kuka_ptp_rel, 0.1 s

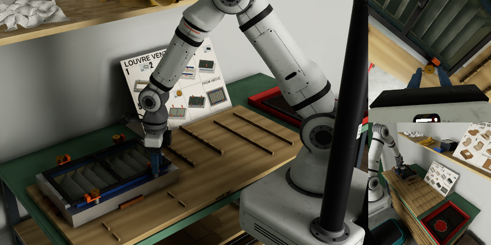R joints -30 31 119 0 29 -12, 457 228 101, 1 0 -100, 66 -75 0, 40. Torso joints 586. Camera -490 947 886, 66 -58 -48, -66 -75 -1

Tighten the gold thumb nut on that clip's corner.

GRIP(0.2)
